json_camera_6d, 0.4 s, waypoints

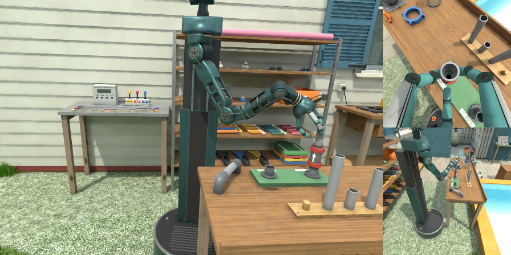R 537 18 1009, 47 88 -7, -82 42 -39, 40, tips 0 -19 152, 26 15 154, -31 18 152. Base. Camera 502, 4 -96 -28
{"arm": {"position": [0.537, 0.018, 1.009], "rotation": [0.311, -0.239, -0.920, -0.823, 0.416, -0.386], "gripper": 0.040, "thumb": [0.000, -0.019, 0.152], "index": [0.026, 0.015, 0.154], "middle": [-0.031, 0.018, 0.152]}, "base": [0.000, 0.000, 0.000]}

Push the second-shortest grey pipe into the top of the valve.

{"arm": {"position": [0.537, 0.034, 1.015], "rotation": [0.311, -0.239, -0.920, -0.823, 0.417, -0.386], "gripper": 0.025, "thumb": [0.000, -0.007, 0.147], "index": [0.009, 0.006, 0.147], "middle": [-0.031, 0.018, 0.152]}, "base": [0.000, 0.000, 0.000]}
